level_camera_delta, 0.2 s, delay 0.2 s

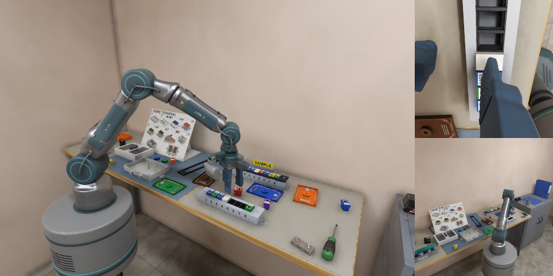R 87 507 834, 0 100 4, -79 3 -61, 52. Base. Camera 597, 0 32 95, 100 0 0

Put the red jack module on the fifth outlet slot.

R510480513512582508500 B500500500
